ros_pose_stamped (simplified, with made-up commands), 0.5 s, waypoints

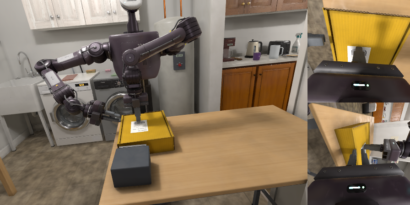R 384 -131 83, 5 93 -38, 2 38 93, 14. L 412 -26 79, 0 0 -100, 1 100 0, 0. Base. Camera 1169 -1 436, -93 7 -35, 10 99 -8
right_pose: {position: {x: 0.3836, y: -0.1314, z: 0.0831}, orientation: {x: 0.021, y: 0.829, z: 0.558, w: 0.015}}
right_gripper: {position: 0.0140}
left_pose: {position: {x: 0.4119, y: -0.0265, z: 0.0791}, orientation: {x: -0.004, y: -1.000, z: 0.000, w: 0.001}}
left_gripper: {position: 0.0000}
base: {forward: 0.0000, left: 0.0000, turn_left: 0.000}

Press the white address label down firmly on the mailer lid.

right_pose: {position: {x: 0.3837, y: -0.1314, z: 0.0830}, orientation: {x: 0.021, y: 0.829, z: 0.558, w: 0.015}}
left_pose: {position: {x: 0.4118, y: -0.0269, z: 0.0730}, orientation: {x: -0.004, y: -1.000, z: 0.000, w: 0.001}}
left_gripper: {position: 0.0004}
base: {forward: 0.0000, left: 0.0002, turn_left: 0.001}
